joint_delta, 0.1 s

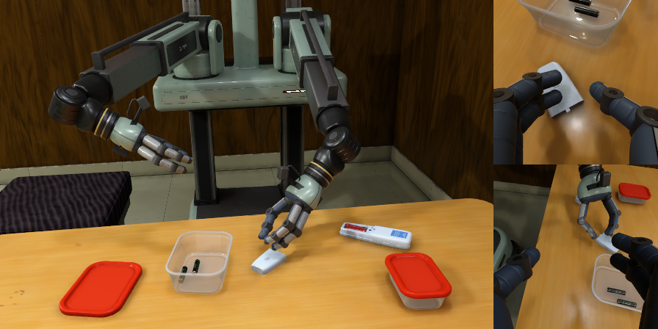R joints 21 84 216 56 -105 -26, 642 -186 196, 0 86 -51, 99 8 14, 74, tips 0 -46 146, 12 44 147, -12 44 147. L joints -2 73 200 51 -59 -6, 720 -14 43, 32 -68 -66, -94 -30 -14, 28, tips 0 23 146, 12 -22 146, -12 -22 147. Torso joints 421. Camera 1558 -99 536, -93 5 -37, 7 100 -4

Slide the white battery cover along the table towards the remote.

R498501500495500500501t500501500i500501500m500501500 L501500501501494497501t500500500i500500500m500499500
